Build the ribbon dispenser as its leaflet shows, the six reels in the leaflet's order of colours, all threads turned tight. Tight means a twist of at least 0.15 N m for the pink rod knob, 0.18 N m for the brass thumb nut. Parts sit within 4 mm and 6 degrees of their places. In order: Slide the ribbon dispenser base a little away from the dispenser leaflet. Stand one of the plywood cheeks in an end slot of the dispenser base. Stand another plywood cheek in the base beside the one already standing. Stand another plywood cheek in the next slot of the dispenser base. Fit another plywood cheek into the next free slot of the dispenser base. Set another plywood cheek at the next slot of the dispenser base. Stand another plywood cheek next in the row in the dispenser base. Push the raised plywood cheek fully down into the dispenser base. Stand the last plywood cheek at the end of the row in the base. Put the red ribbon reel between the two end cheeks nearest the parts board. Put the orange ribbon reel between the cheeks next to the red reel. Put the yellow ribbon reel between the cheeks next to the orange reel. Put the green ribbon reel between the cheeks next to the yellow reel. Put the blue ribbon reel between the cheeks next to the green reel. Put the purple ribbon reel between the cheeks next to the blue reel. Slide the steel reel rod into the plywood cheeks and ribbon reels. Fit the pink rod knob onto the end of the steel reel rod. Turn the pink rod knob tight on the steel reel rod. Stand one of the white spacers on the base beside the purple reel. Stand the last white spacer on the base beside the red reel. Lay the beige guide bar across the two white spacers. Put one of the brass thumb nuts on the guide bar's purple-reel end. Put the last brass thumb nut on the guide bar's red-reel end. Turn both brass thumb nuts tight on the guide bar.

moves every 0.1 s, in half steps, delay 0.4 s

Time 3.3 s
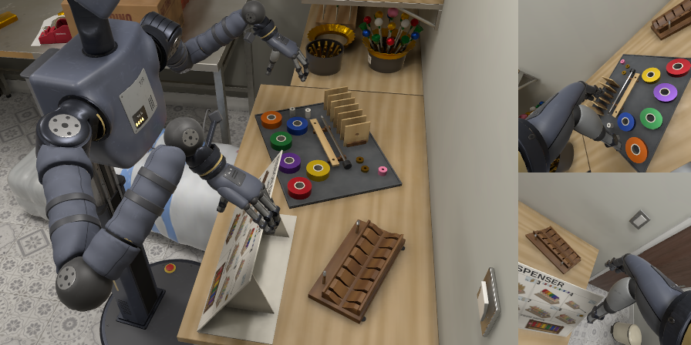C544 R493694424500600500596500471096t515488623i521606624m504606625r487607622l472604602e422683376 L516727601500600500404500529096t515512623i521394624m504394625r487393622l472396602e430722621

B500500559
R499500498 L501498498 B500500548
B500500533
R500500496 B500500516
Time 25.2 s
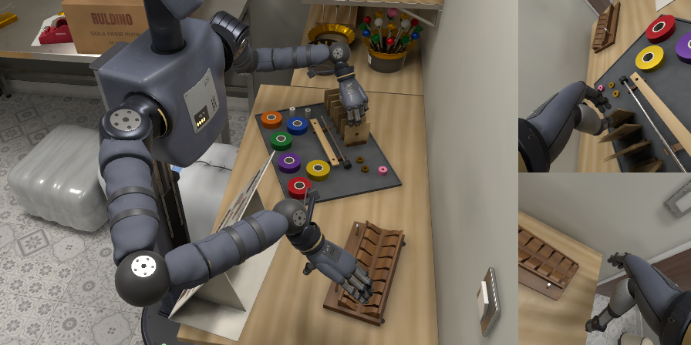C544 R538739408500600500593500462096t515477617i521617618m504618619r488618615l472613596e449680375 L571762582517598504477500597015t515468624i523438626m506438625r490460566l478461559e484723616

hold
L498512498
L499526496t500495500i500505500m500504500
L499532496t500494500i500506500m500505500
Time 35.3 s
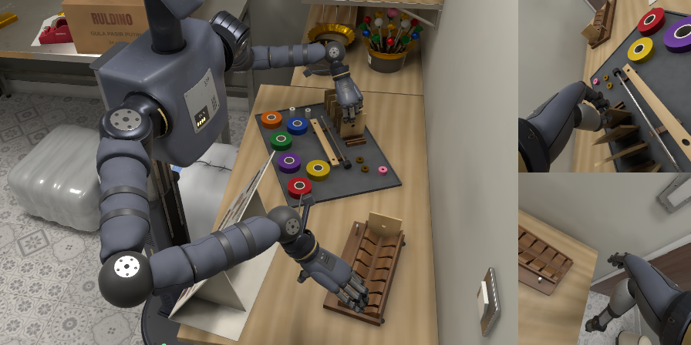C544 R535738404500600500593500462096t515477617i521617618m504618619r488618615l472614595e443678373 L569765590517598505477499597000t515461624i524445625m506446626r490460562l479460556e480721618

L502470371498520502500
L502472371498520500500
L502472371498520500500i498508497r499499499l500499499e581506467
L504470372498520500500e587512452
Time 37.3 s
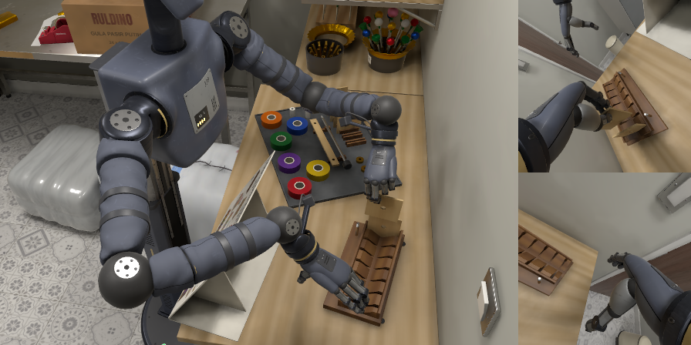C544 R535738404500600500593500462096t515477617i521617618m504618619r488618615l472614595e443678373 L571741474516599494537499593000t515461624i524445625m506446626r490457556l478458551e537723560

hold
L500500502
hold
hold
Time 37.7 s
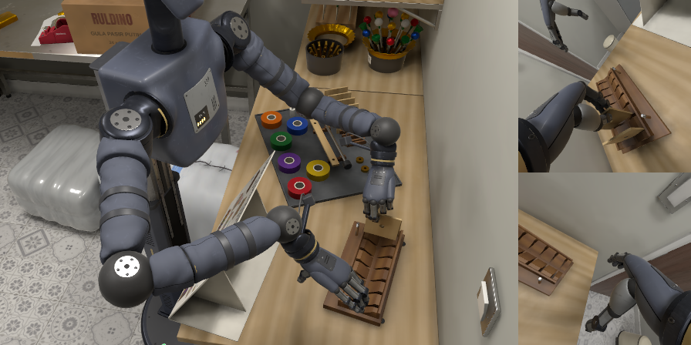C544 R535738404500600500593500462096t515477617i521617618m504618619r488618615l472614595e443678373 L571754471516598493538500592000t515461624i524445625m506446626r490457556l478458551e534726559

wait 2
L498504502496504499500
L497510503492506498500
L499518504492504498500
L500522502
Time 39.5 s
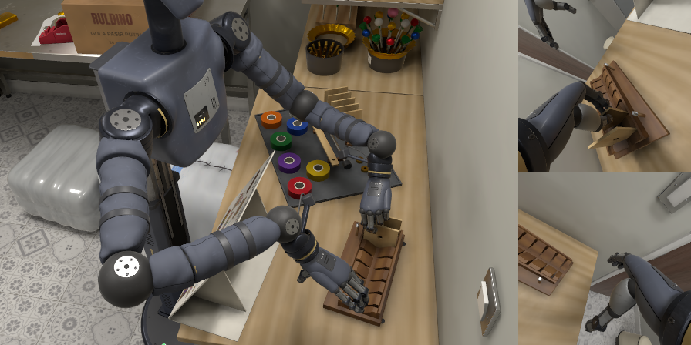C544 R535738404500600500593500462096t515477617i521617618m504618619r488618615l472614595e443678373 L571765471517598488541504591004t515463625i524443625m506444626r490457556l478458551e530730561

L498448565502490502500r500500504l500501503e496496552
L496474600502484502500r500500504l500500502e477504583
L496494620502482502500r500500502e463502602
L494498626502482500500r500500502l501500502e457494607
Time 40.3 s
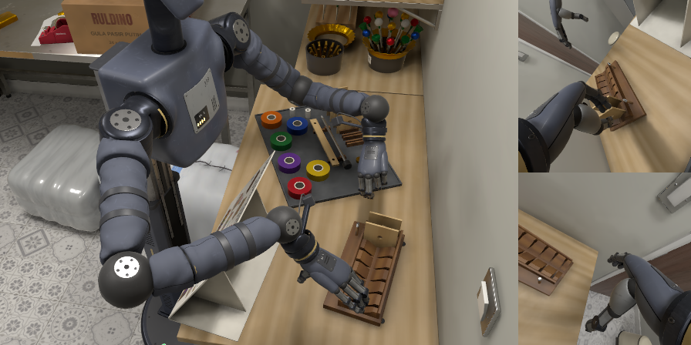C544 R535737404500600500593500462096t515477617i521617618m504618619r488618615l472614595e443678373 L571751495518598491530504595015t515468625i524438625m506438626r490459564l478460557e528728578

L495502624502482500500e438462586
L495502624504482501500e434462575
L495502622504482501500e432464565
L495502622502482502500e430468554
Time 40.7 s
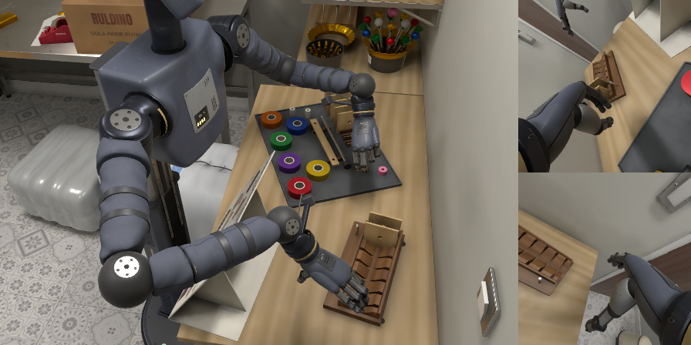C544 R535738404500600500593500462096t515477617i521617618m504618619r488618615l472614595e443678373 L569751521518598494517503599015t515468625i524438625m506438626r490459566l479461559e517723600

L495502622502482502500e430478540
L497502622504480501500e432488528
L497502624504480501500e437494517
L495504624503482503500
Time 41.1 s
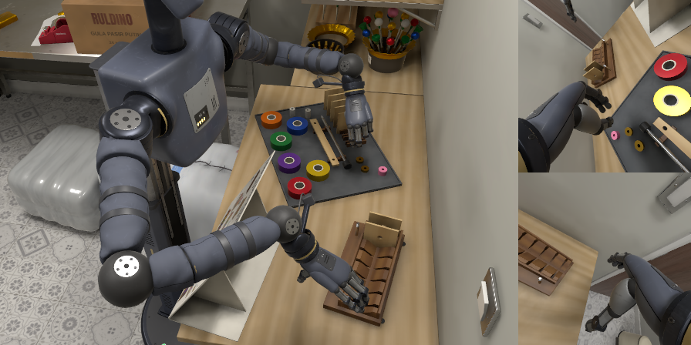C544 R535738404500600500593500462096t515477617i521617618m504618619r488618615l472614595e443678373 L568751547518598497503502600015t515468625i524438625m506438626r490460566l478461560e503715617

L495506624502482502500
L496510618502482502500
L495526593502486502500
L498546565504490501500
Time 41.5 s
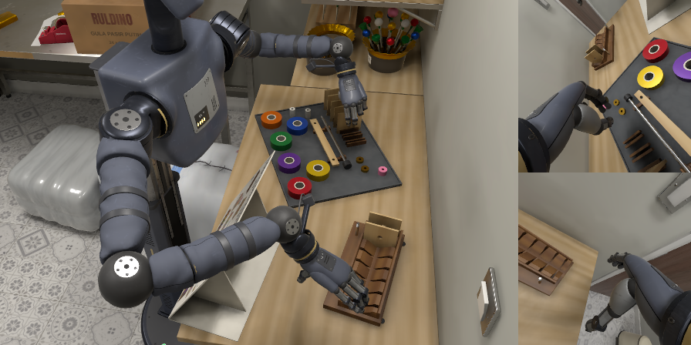C544 R535737404500600500593500462096t515477617i521617618m504618619r488618615l472614595e443678373 L568751574518598501489501599015t515468625i524438625m506438626r490460566l478461560e488712624

L498550534
L499540512502498500500
L500522500
hold
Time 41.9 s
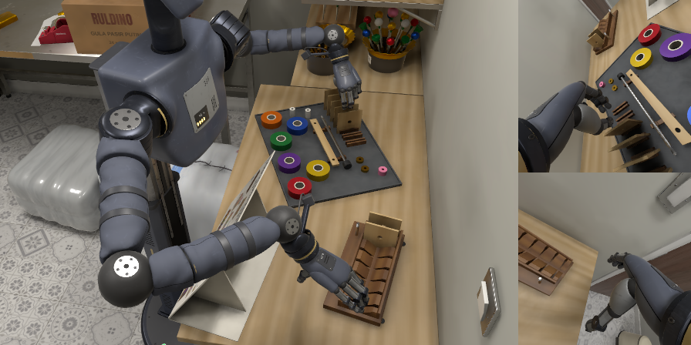C544 R535738404500600500593500462096t515477617i521617618m504618619r488618615l472614595e443678373 L567755596517599503478500598015t515468625i524438625m506438626r490460566l478461560e480712625

hold
hold
hold
L498514500
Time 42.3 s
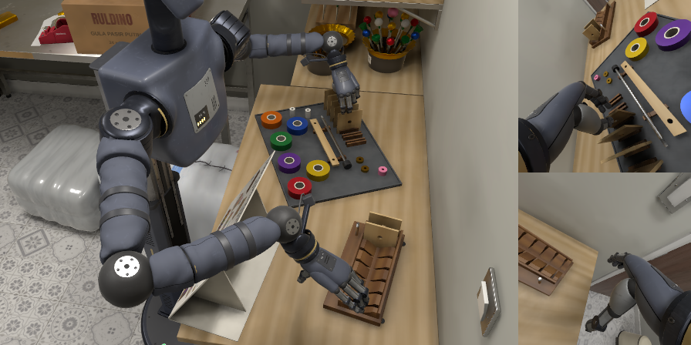C544 R535738404500600500593500462096t515477617i521617618m504618619r488618615l472614595e443678373 L567761599516599505477499597015t515468625i524438625m506438626r490460566l478461560e478714623

L498526500498500500500t500495500i500504500m500505500
L498532500t500494500i500505500m500506500
L500530500t500494500i500505500m500506500
L500520500t500494500i500505500m500506500
Lt500494500i500505500m500506500
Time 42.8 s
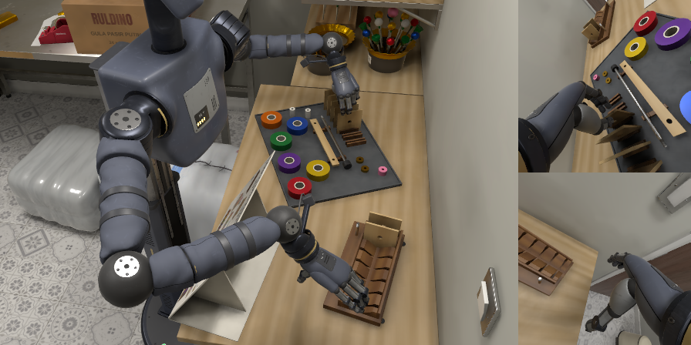C544 R535738404500600500593500462096t515477617i521617618m504618619r488618615l472614595e443678373 L566763599516599505477499597015t515468625i524438625m506438626r490460566l478461560e478714623

Lt500499499i500505500m500501499
Lt500494498i499501499m500503498
Lt501488496i499503498m499506497r500500498l500500498
L500498500t502482494i498505497m499508496r500500497l501500497
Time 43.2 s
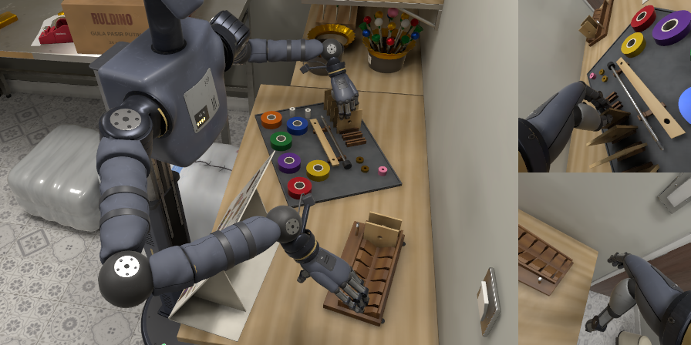C544 R535738404500600500593500462096t515477617i521617618m504618619r488618615l472614595e443678373 L566768599517599504477500597003t515462625i524444626m506445626r490460566l478461560e478716622

L500484500t502482494i498507498m499509496
L500466498r500500497l501499497
L501442488500502500500r500500497
L501426469500504500500i499507497l500500498
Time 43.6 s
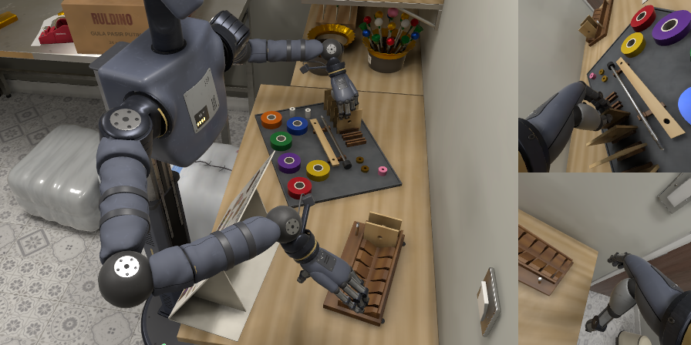C544 R535738404500600500593500462096t515477617i521617618m504618619r488618615l472614595e443678373 L566768599517599504477500597001t515461625i524445625m506446626r490460565l478461559e478716622

L501436433500508500500r500500497l500500498
L500454400500514500500
L500470381500516500500t501484494r500499497l500499498e540490505
L503474378500516500500
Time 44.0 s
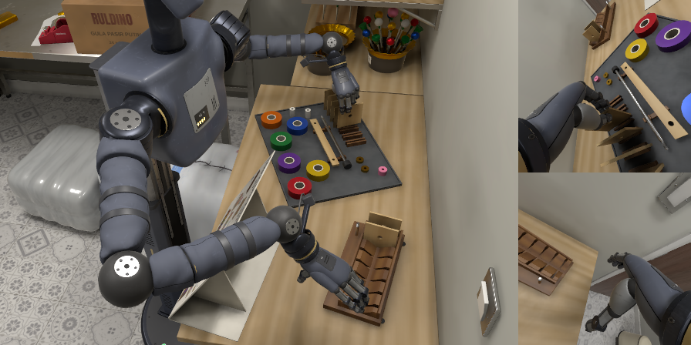C544 R535738404500600500593500462096t515477617i521617618m504618619r488618615l472614595e443678373 L566759597517598504478500597000t515460625i523445626m506446626r490460561l479460555e478715623

L501476377498516500500r500499498l500499498
L501476377498516500500
L501476377498516500500
L501476377498516500500r499499499l500499499
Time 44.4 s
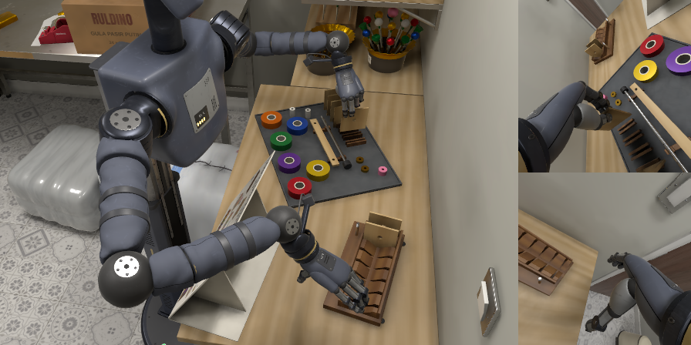C544 R535738404500600500593500462096t515477617i521617618m504618619r488618615l472614595e443678373 L566750576517598503487499599000t515460625i524445625m506446626r490459558l479459553e484712624

L501476377498516500500e586512454
L503474376498516500500e584530435
L503474376498518500500e582540416
L501476375498518500500
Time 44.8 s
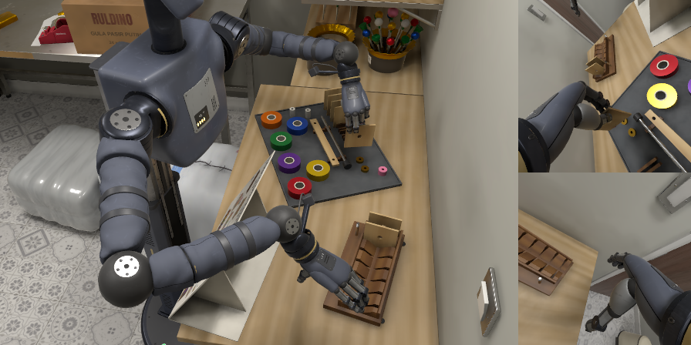C544 R535737404500600500593500462096t515477617i521617618m504618619r488618615l472614595e443678373 L567745550517599501499499600000t515460625i524445625m506446626r490459557l478459552e499709623

L501476375498516500500
L501476375498516500500
L501474377498516500500
L499476377498516500500
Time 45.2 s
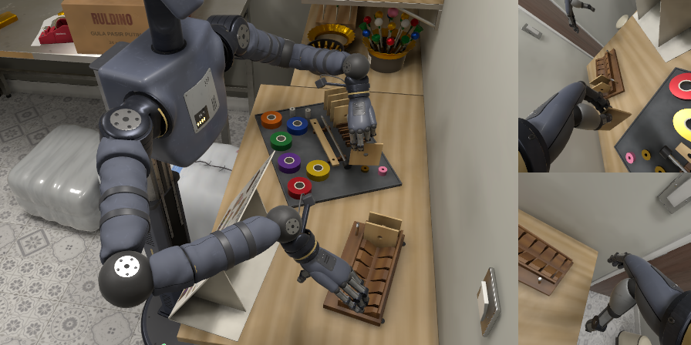C544 R535738404500600500593500462096t515477617i521617618m504618619r488618615l472614595e443678373 L567740524517599499512499599000t515460625i524445625m506446626r490458556l478458551e517714610

L499480377498516500500
L500488381498516500500
L499508393500514500500
L500528408500512500500
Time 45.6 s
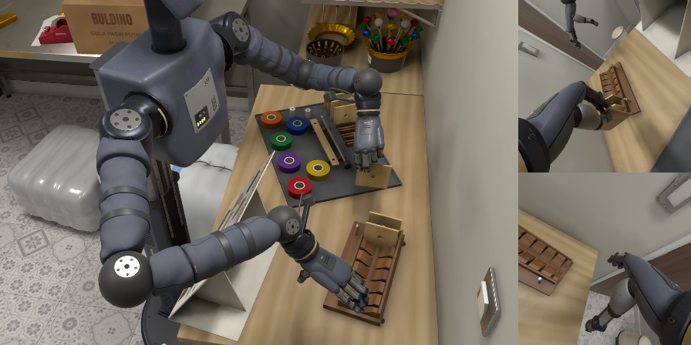C544 R535738404500600500593500462096t515477617i521617618m504618619r488618615l472614595e443678373 L567735497517599496523500597000t515460625i524445625m506446626r490458556l478458551e532720587

L501548433498510500500
L500560455
L500568473498504500500
L499568485
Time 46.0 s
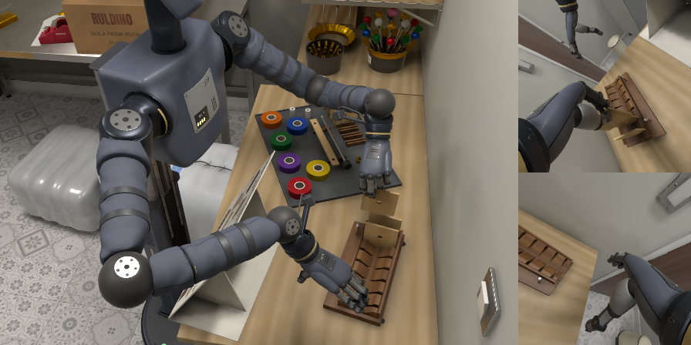C544 R535738404500600500593500462096t515477617i521617618m504618619r488618615l472614595e443678373 L567735472515599495534500594000t515460625i524445625m506446626r490458556l478458551e540719564

L499558494
L500542498
L500522500
L500508500
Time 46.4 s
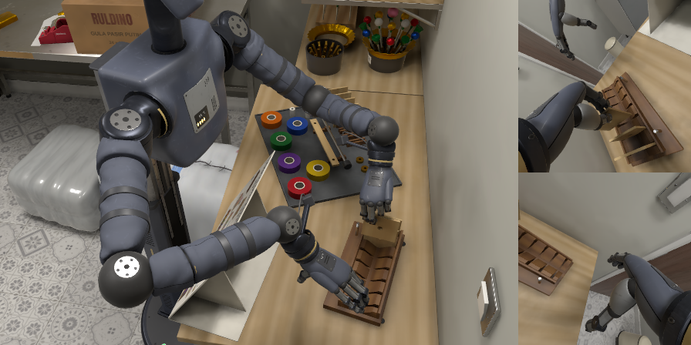C544 R535738404500600500593500462096t515477617i521617618m504618619r488618615l472614595e443678373 L567748463515599493538500592000t515460625i524445625m506446626r490458556l478458551e539721555

hold
hold
hold
hold
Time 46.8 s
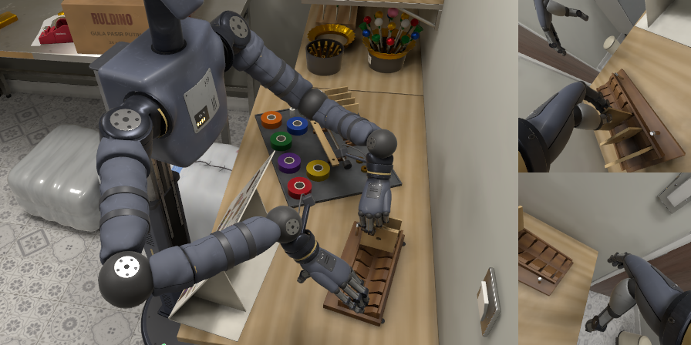C544 R535738404500600500593500462096t515477617i521617618m504618619r488618615l472614595e443678373 L567755462515599493538501592000t515460625i524445625m506446626r490458556l478458551e536724554

hold
L499502504496504499500
L497506505492506498500
L497514505492506498500
L497522503494504499500
L500528500
L500530498
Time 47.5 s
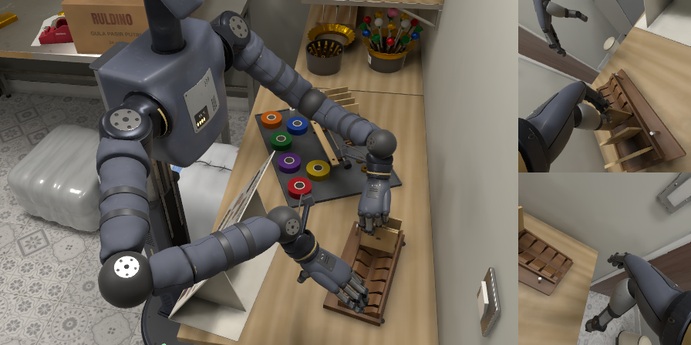C544 R535738404500600500593500462096t515477617i521617618m504618619r488618615l472614595e443678373 L567756463516598491540502592000t515460625i524445625m506446626r490458556l478458551e536724555

L500526498
L500522500t501488496i499506498m500507497r500499499
L500512502t500496499i500502499m500502499r500499500
L500504502t500501500i500499500m500499500r500501500
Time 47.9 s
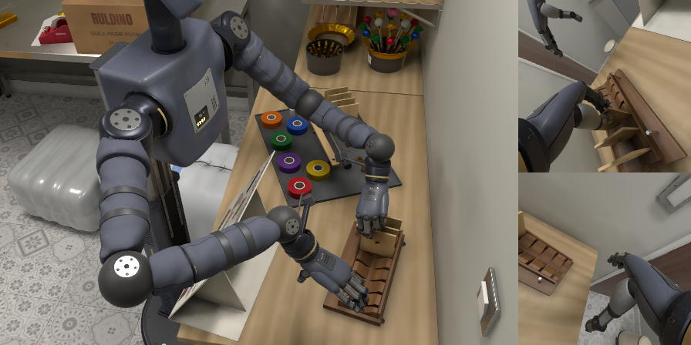C544 R535738404500600500593500462096t515477617i521617618m504618619r488618615l472614595e443678373 L567761463516598487542505591000t515460625i524445625m506446626r490458556l478458551e534726557

Lt500502500i500498500m499498500r500501500
L500498500t500503500i500497500m500497500
L500484500t500504500i500496500m500496500
L500464502t500506499i500494500m500494499r500501502l501502503
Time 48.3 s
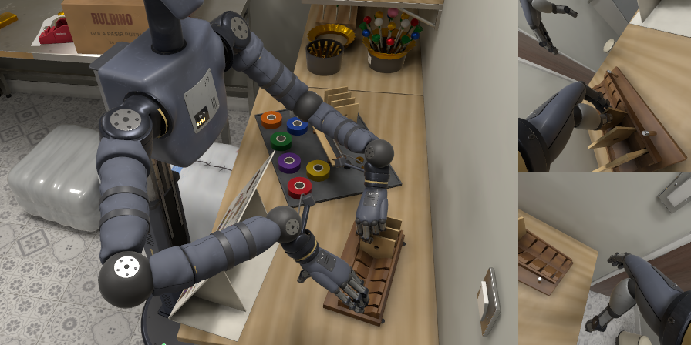C544 R535738404500600500593500462096t515477617i521617618m504618619r488618615l472614595e443678373 L567765463516598487542505591001t515461625i524445625m507445626r490457556l478458551e533728557

L499442514i499496500r500501506l501503504
L499430533500496500500t500503499r500501505l500501504e511490525
L498448571502490500500t500501500l500501502
L497476606502486502500r500499504l500500502
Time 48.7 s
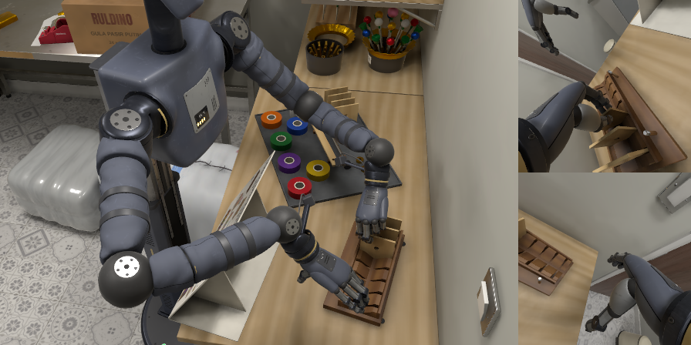C544 R535738404500600500593500462096t515477617i521617618m504618619r488618615l472614595e443678373 L567762463516598487542505591009t515465625i524441625m506441626r490458556l478458551e533727557

L499494625502484502500m500501500
L498500627502484500500l500500502
L498502627502484500500r500500502
L497502624502484502500l500500502
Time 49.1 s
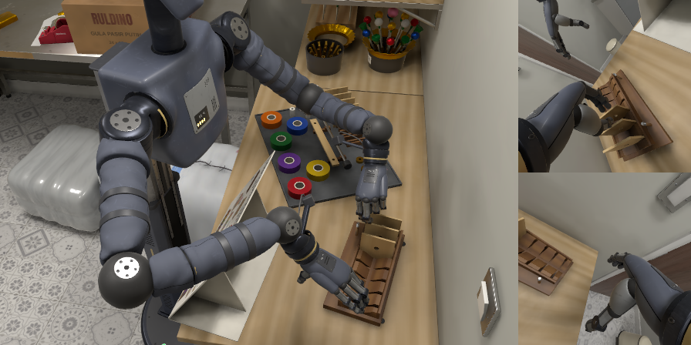C544 R535738404500600500593500462096t515477617i521617618m504618619r488618615l472614595e443678373 L567751473517598489538504593016t515469624i523438625m506437626r490460561l478460555e534726563

L497502624502482502500r500501501e447468609
L498502627502482500500l501500501e442460604
L498502627502484500500l501500501
L498502627502484500500
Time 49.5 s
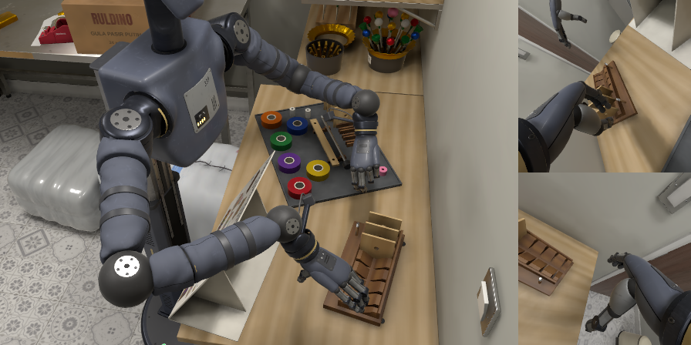C544 R536738404500600500593500462096t515477617i521617618m504618619r488618615l472614595e443678373 L566751501518598491526504596016t515469624i523438625m506438625r490459565l478460557e527724588

L498502627502484500500l500501501
L497502624504484501500e431438571
L497502624503484503500e423464550
L496502626502482502500e417488533
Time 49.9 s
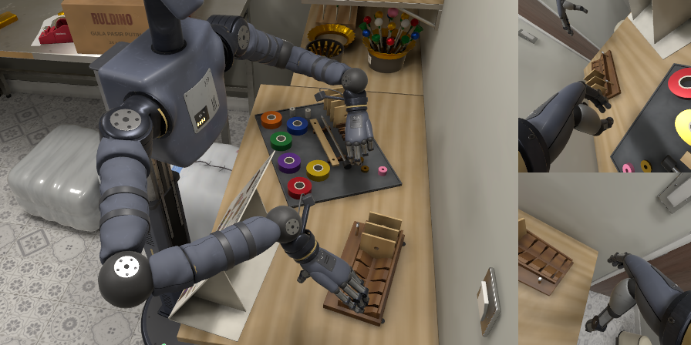C544 R535738404500600500593500462096t515477617i521617618m504618619r488618615l472614595e443678373 L566751528518598494514503599016t515469624i523438625m506438625r490460566l479460559e515715611

L498504627502482500500e418504518
L498504629504482501500
L498504629503482503500
L496506628503482503500
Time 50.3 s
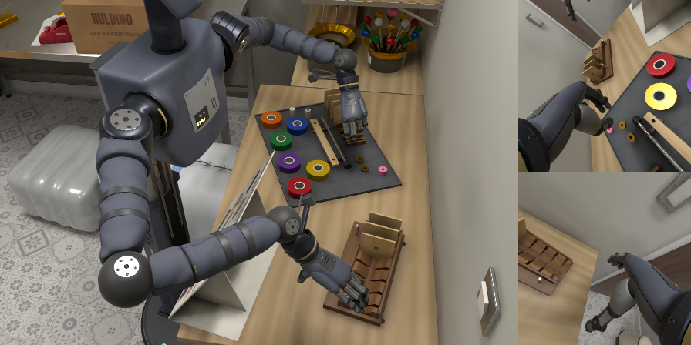C544 R535738404500600500593500462096t515477617i521617618m504618619r488618615l472614595e443678373 L565751554518598497502503600016t515469624i523438625m506438625r490460566l478461560e500703627

L496506628503482503500
L497510624503484503500
L496528600502486502500
L497546569502490500500
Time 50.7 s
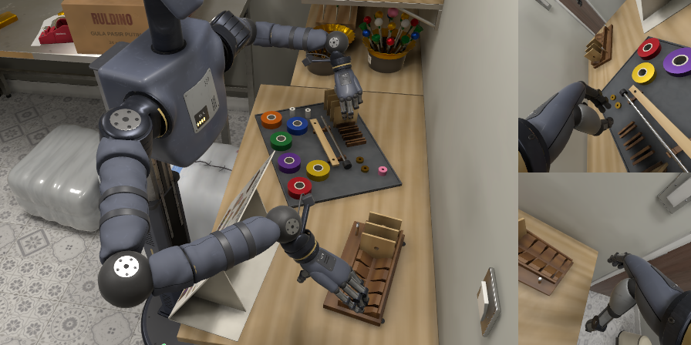C544 R535738404500600500593500462096t515477617i521617618m504618619r488618615l472614595e442678373 L565751581518598500489502599016t515469624i523438625m506438625r490460566l478461560e484704629

L498550536
L499540514e500506498
L500524502
hold
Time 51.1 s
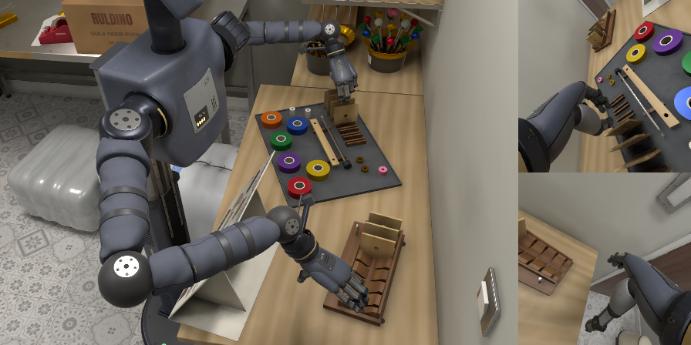C544 R535738404500600500593500462096t515477617i521617618m504618619r488618615l472614595e443678373 L565754605517598503478501598016t515469624i523438625m506438625r490460566l478461560e477705629

hold
hold
hold
L498514498
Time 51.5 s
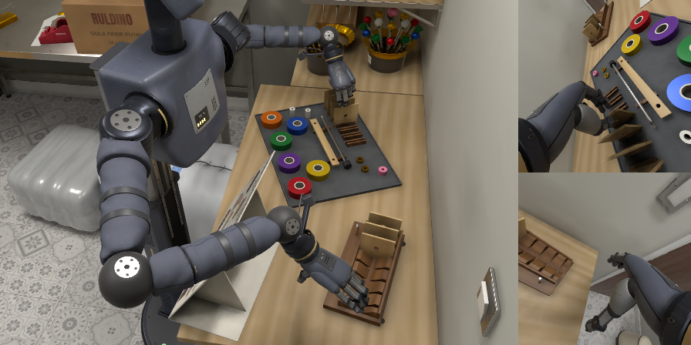C544 R535738404500600500593500462096t515477617i521617618m504618619r488618615l472614595e443678373 L565761608517598504477500597016t515469624i523438625m506438625r490460566l478461560e476707628

L497526497500498502500t500496500i500504500m500505500
L496532499t500495500i500505500
L498530500500500500500t500495500i500505500m500506500
L500520500t500495500i500506500m500506500
Lt500495500i500506500m500506500
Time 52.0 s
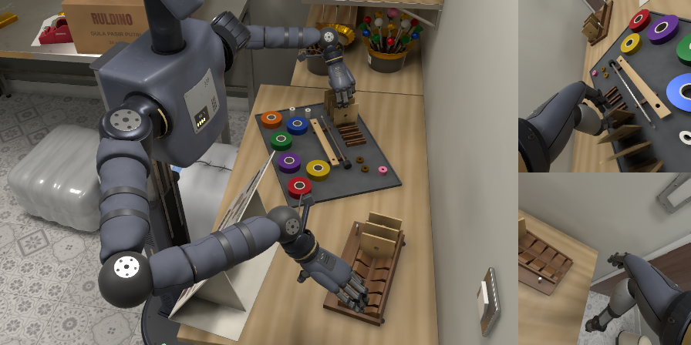C544 R535738404500600500593500462096t515477617i521617618m504618619r488618615l472614595e443678373 L564763608517598504477500597015t515469624i523438625m506439625r490460566l478461560e476707628

Lt500497500i500506500m500501500
Lt500496498i500502499m500502498
Lt501490496i499503498m500504497r500500498l501499498
L500498500t502485494i498505497m499507496r500500497
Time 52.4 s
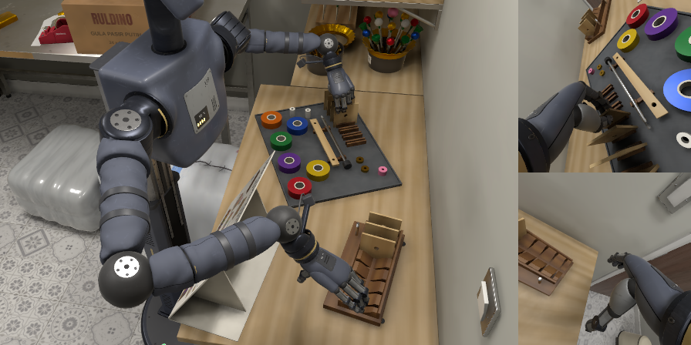C544 R535738404500600500593500462096t515477617i521617618m504618619r488618615l472614595e443678373 L564768608517598504477500597003t515463625i524444626m506445626r490460566l478461560e477709627

L500484500l501499497
L498464498i499507497m499508496r500500497
L499440485500502500500r500500497l500500498
L500426465500504500500l500500498
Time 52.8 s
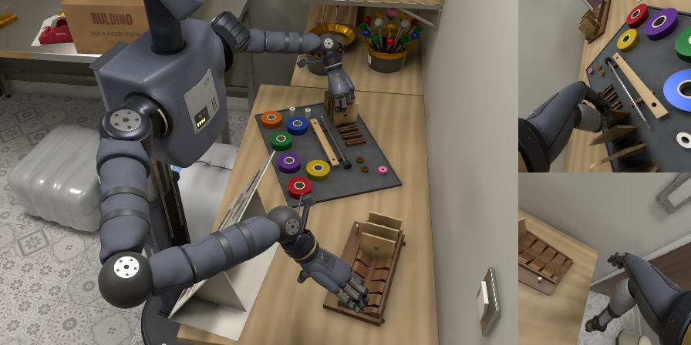C544 R535738404500600500593500462096t515477617i521617618m504618619r488618615l472614595e443678373 L564768607517598504477500597001t515462624i524446626m507446625r490460565l479461559e477709627

L500438428500508500500m500507497r500500497l500500498e510478510
L501458396500512500500
L501472379500514500500i498506498r500499497l500499498
L499478375500516500500
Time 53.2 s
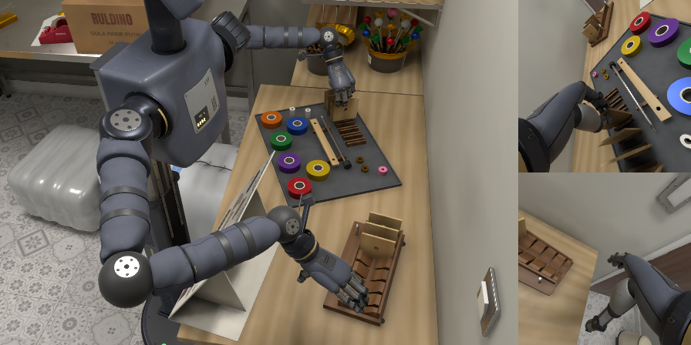C544 R535738404500600500593500462096t515477617i521617618m504618619r488618615l472614595e443678373 L564759605517598504478500597000t515462624i524446625m506446625r490460561l479460556e476707628

L500478373498516500500
L500478373498514500500r500499498l500499498e569476503
L500478373498514500500
L499478377498514502500
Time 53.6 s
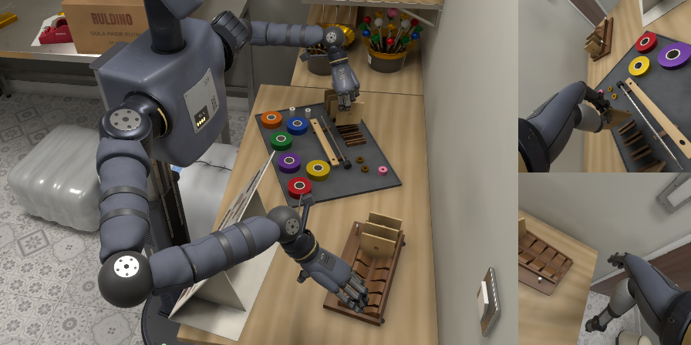C544 R535738404500600500593500462096t515477617i521617618m504618619r488618615l472614595e443678373 L564750583517598503486499599000t515461624i524446625m507446625r490459558l478460553e480704629

L500480389498514500500r499499499
L501484406498512500500
L499484412498510500500e559538456
L500482400498510500500e553588430
